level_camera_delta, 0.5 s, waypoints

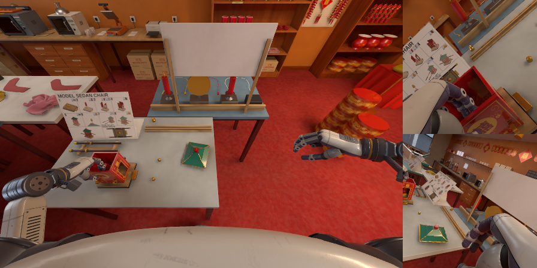R 351 408 244, -47 88 11, -64 -42 64, 23, tips 14 28 125, 24 66 126, 6 66 125, -10 40 66, -21 39 59. L -460 576 241, 2 100 9, -10 9 -99, 23, tips 15 -28 124, 24 -66 126, 7 -66 126, -10 -41 65, -21 -39 59. Base. Head 0 51. Camera 1526, 0 78 63, 100 0 0

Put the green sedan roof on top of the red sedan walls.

R500500500500500500501t500499500i500501500m500500500r500500500l500500500 L523445505500500500521t500511500i500489500m500489500r500501501l500500499 B500501500
